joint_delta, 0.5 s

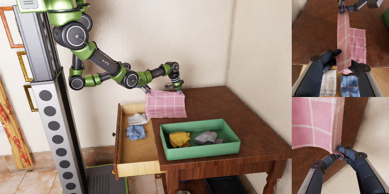R joints -30 38 54 -10 -78 -52, 681 170 891, 31 62 -72, -11 77 62, 0, tips 0 -5 145, 12 1 147, -12 5 147. L joints 12 -21 121 52 -78 53, 472 188 892, 70 -6 -71, -11 -99 -2, 0, tips 0 -2 140, 12 -5 145, -12 -6 145. Torso joints 650. Base. Camera 256 -1214 1542, 12 89 -43, 99 -16 -5

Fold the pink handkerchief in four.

R483539397491561530500t500531478i500474484m500473484 L548509460516482446500t500482489i500520488m500519490 B500500500
